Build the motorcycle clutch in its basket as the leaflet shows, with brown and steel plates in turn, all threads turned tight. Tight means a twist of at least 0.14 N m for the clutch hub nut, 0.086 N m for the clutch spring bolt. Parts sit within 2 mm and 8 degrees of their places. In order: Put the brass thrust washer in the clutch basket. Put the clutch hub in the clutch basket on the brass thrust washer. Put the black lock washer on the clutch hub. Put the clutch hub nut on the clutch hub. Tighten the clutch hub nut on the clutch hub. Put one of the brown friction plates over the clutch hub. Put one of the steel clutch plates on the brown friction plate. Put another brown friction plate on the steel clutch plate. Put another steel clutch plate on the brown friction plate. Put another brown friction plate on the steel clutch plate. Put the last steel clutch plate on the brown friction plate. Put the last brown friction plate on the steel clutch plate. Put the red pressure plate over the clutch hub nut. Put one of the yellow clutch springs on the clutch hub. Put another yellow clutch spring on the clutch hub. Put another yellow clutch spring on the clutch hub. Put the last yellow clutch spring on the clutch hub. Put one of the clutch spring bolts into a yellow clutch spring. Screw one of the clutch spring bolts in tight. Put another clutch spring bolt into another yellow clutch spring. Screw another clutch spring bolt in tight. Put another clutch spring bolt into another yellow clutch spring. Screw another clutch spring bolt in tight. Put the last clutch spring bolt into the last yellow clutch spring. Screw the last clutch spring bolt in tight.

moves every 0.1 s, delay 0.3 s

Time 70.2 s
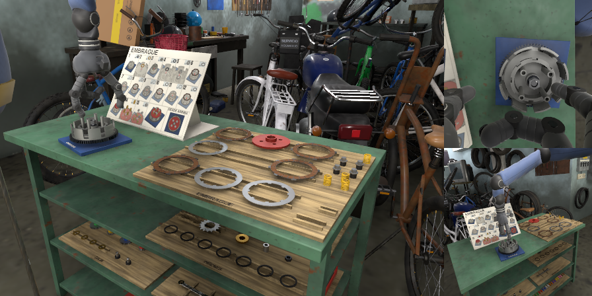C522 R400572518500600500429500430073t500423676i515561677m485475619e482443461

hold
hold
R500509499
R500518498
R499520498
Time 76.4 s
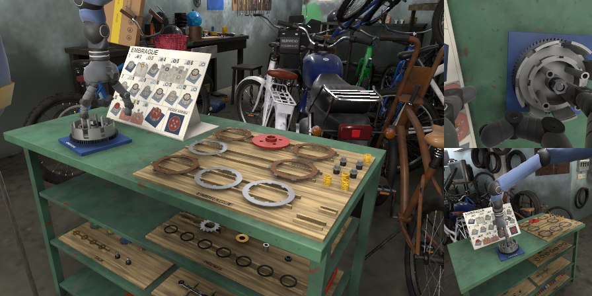C522 R404580525500600499429499430079t500424676i515576678m485475619e480450462

R515498506t500498500
R522499519i500499500
R515499519
R504499513t500501500
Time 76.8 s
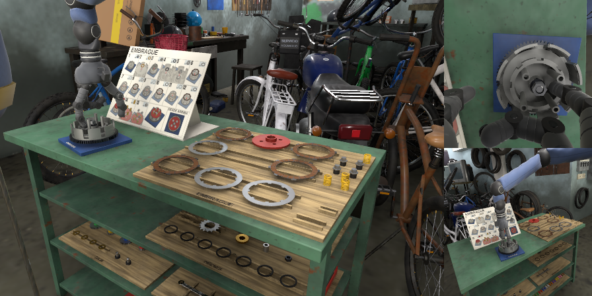C522 R400580519500600500428500430072t500422676i515557680m485475619e481450462

R497498509
R495498506
R488498493t500501500e491499503
R481498480
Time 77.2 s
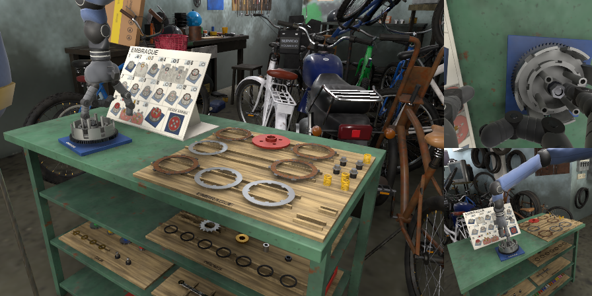C522 R405580524500600499429499430082t500421676i515577678m485475619e482450462

R484499481t500501500i500485502
R492500490t500501500
R497498498
Rt500501500
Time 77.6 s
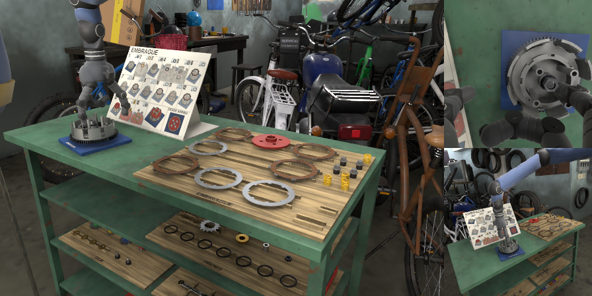C522 R401580522500600500428500430073t500422676i515561680m485475619e480449462

hold
hold
R502499496t500501500
R506499495
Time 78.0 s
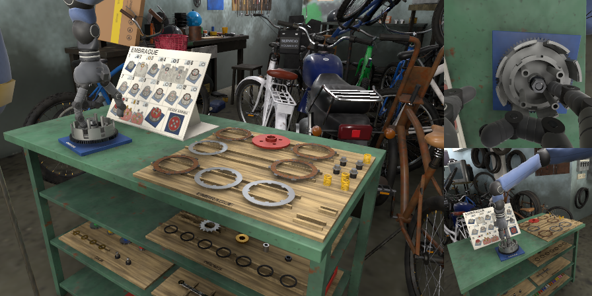C522 R399580520500600500429500430069t500423676i515556681m485475619e479449462

R516499507
R523499519
R516499519
R505499513
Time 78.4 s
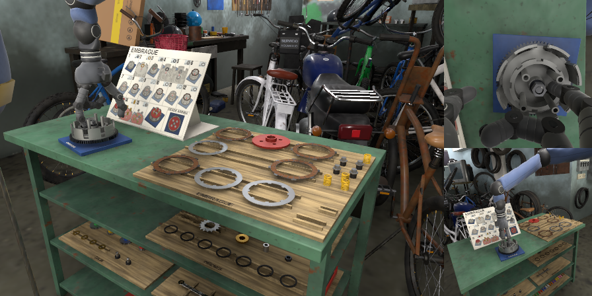C522 R401580519500600500429500430068t500425676i515556681m485475619e481449462

R497498509
R495498506
R488498493t500499500
R481498479t500497500
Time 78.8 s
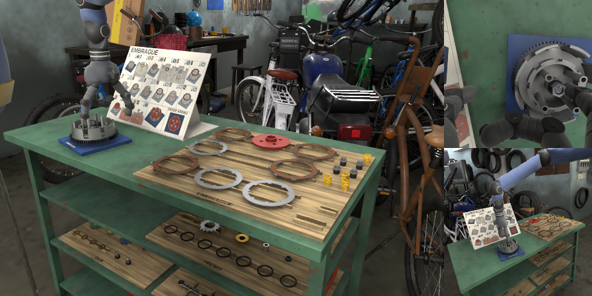C522 R405580525500600499429499430079t500425676i515577678m485475619e482450462

R487499478
R500499487i500494500
R515498506
R522498519i500499500
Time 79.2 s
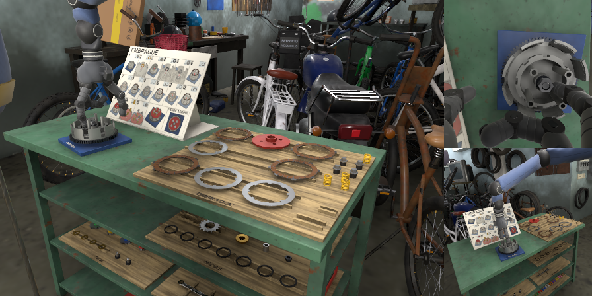C522 R400580520500600500428500430071t500423676i515558680m485475619e480450462

R516499519
R505499513t500501500
R497498510
R494498506
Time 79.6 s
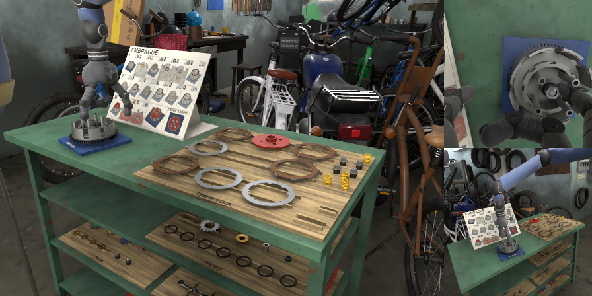C522 R405580523500600499429499430080t500422676i515573679m485475619e483450461

R487498493t500501500
R481498480
R487498478e501499499
R500499487t500501500i500494501
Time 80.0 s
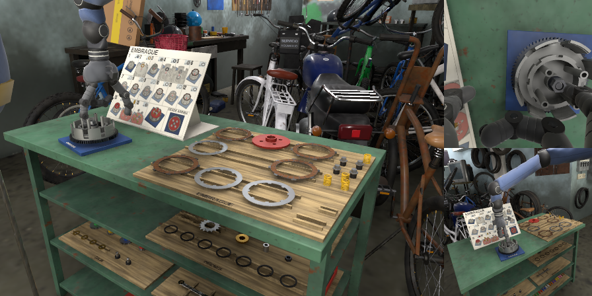C522 R403580525500600499429499430079t500423676i515574678m485475619e480451462

R515499505
R522498519
R515499519
R505499513t500501500
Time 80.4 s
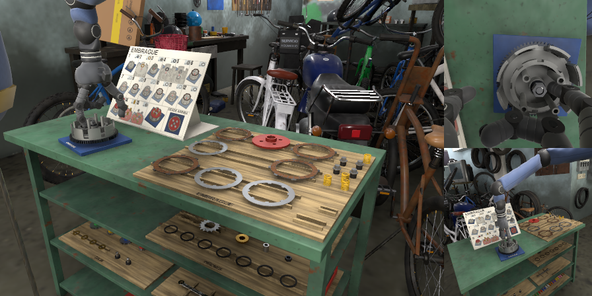C522 R401580519500600500429500430069t500424676i515555681m485475619e482450462

R497499510i500479502
R495498506
R487498493t500499500
R481499479t500497500
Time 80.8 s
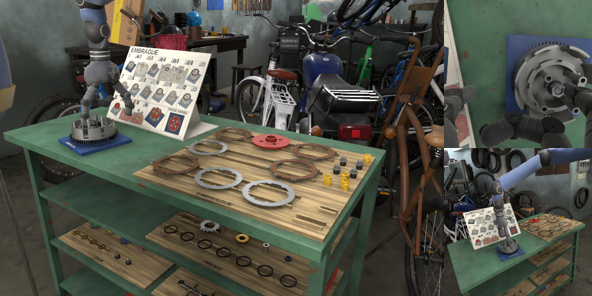C522 R405580524500600499429499430079t500424676i515577678m485475619e482450461

R487499478
R500499487
R515498506t500499500e505498500
R522499519e503499500
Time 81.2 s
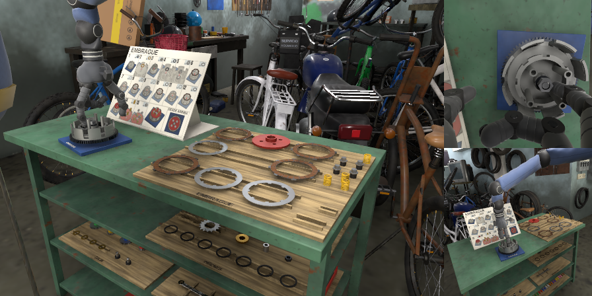C522 R400580520500600500428500430071t500423676i515557681m485475619e480451462

R515499519e498500501
R505499513t500501500
R498498510
R495498507
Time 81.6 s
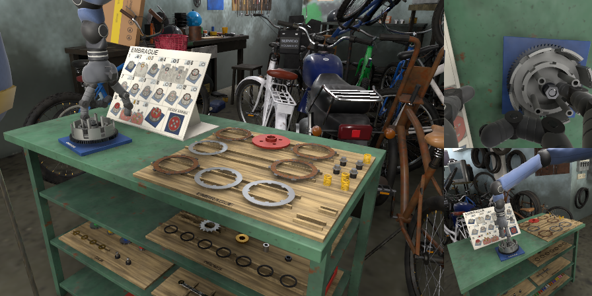C522 R405580523500600499429499430080t500421676i515573679m485475619e483450461

R487498493t500501500
R481498480t500501500
R487499478t500501500
R500499487t500501500
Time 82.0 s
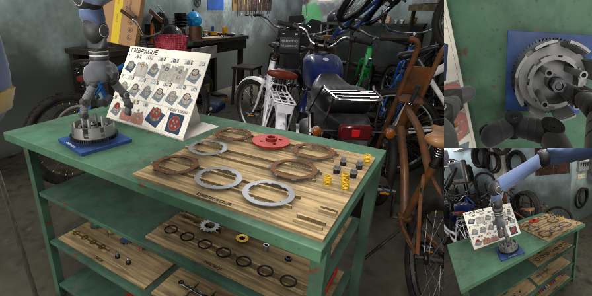C522 R403580525500600499429499430080t500422676i515574679m485475619e480450462

R515498506t500501500
R522499519
R515499519t500501500
R504499513
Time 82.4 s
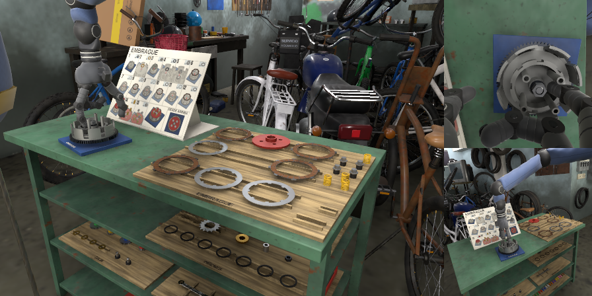C522 R401580519500600500429500430069t500423676i515555681m485475619e482450462

R497498510
R495498507
R488498493t500499500i500477503
R481498479t500497500e496500500
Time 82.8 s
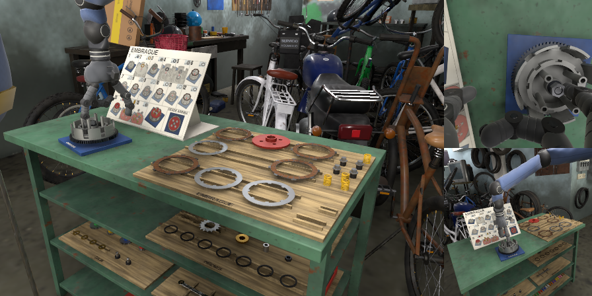C522 R405580524500600499429499430079t500424676i515577678m485475619e482451461

R487499478e500499499
R500499487
R515499505
R522500518
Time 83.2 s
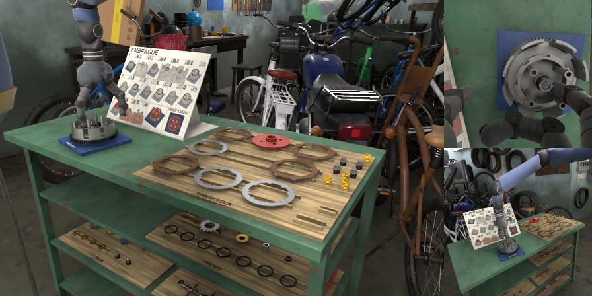C522 R400580520500600500428500430071t500422676i515557681m485475619e480451462

R515499519
R504499514t500501500
R497498510
R495498507t500501500
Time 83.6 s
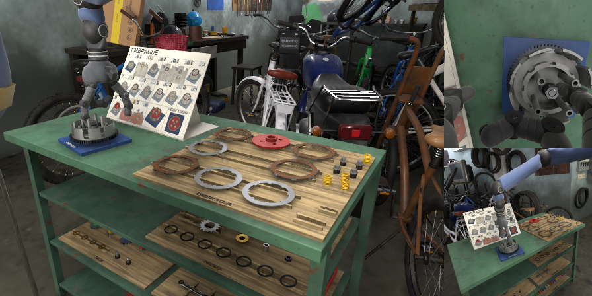C522 R405580523500600499429499430080t500421676i515573679m485475619e483450461

R488498493t500501500
R481498480t500501500
R484498482t500501500
R492499491t500501500
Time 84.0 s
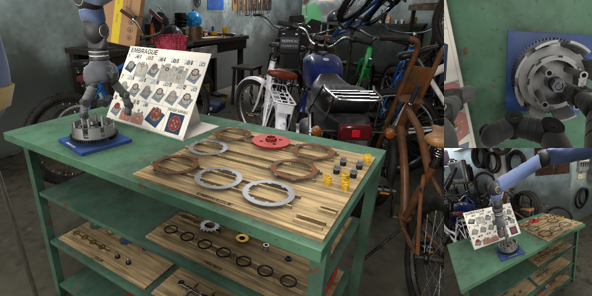C522 R403580525500600499429499430080t500422676i515574679m485475619e480451462

R497499498
hold
Rt500501500
hold
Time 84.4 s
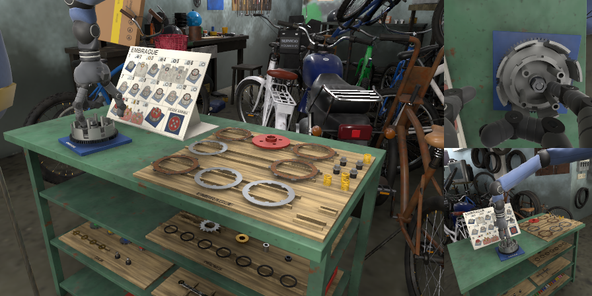C522 R399580520500600500428500430069t500424676i515554681m485475619e480451462

R501498497
R504499494
R511499501
R521499515e505498499
R520499521t500501500
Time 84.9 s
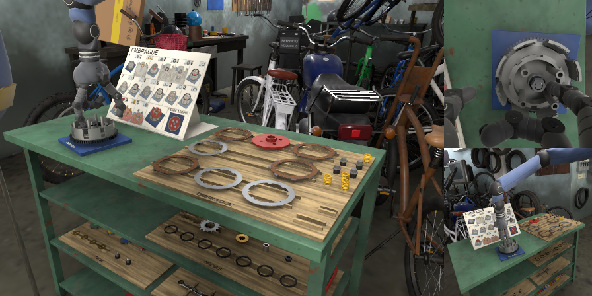C522 R399580520500600500429500430068t500424676i515554681m485475619e480451462

R510499516
R500499510
R498498509
R493498500t500499500
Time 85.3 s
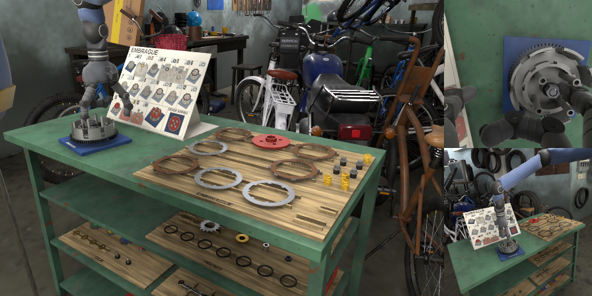C522 R405580523500600499429499430077t500425676i515573679m485475619e483450461

R483498485t500496500
R483499478
R493499481
R508499496
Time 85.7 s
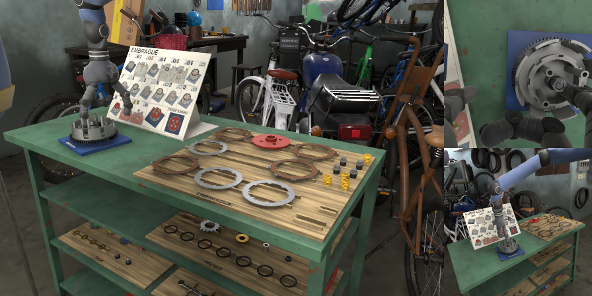C522 R403580525500600499428499430076t500425676i515574679m485475619e480450462

R520498514
R520499520t500501500
R510499516
R500499511
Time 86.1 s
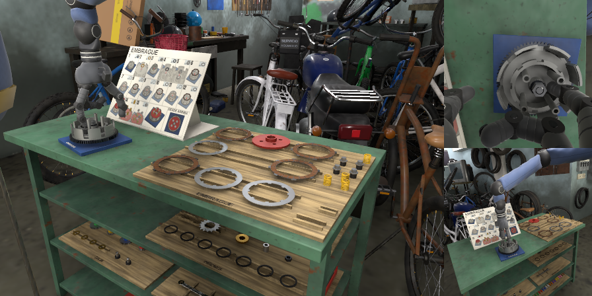C522 R401580519500600500429500430071t500422676i515555681m485475619e482450461

R497498509t500501500i500477503
R492498500
R483498485t500501500e492499503
R483499478
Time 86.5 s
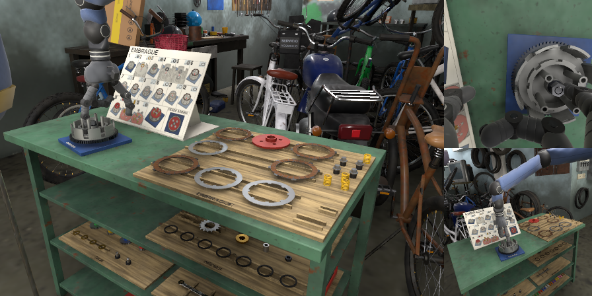C522 R405580525500600499429499430081t500422676i515577678m485475619e482451462

R493499481t500501500
R508498496
R520498514
R520499521
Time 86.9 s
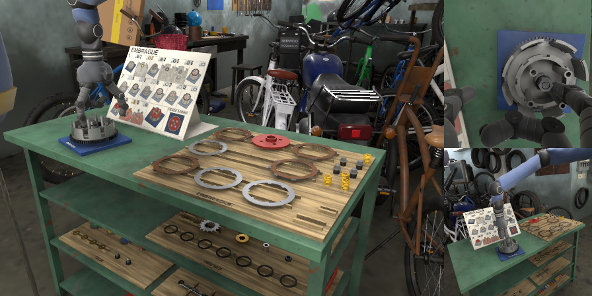C522 R400580521500600500428500430070t500423676i515557681m485475619e480450462

R510500517t500501500
R500499511
R497498509
R492498500
